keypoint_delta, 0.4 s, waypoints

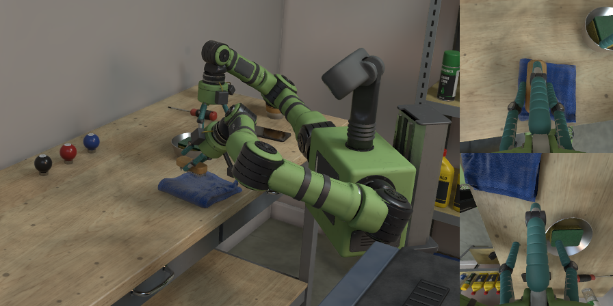R -29 775 1926, -5 99 -9, -100 -5 1, 82. L -73 792 1760, -55 71 45, 29 -35 89, 42. Camera 894, 2 40 92, 100 -4 0

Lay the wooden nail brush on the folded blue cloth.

R500500500 L524501519500503493505497512
